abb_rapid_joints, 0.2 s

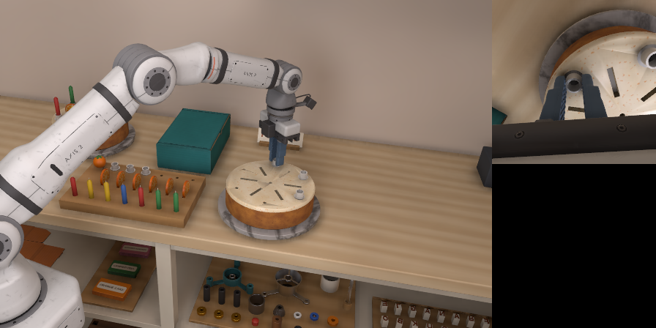R joints 29 51 58 0 72 5, 672 -333 97, -1 0 -100, -55 -83 0, 18. Torso joints 472. Base. Camera -398 -674 752, 80 32 -52, 39 -92 4
MoveAbsJ [28.5,51.2,57.6,0.0,71.6,5.0], vmax, fine, tool0;
g_MoveTo 17.7;
Set_torso [472.1];
Set_base [0.0,0.0,0.0];

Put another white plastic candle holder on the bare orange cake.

MoveAbsJ [28.6,51.2,57.5,0.0,71.7,5.0], vmax, fine, tool0;
g_MoveTo 31.7;
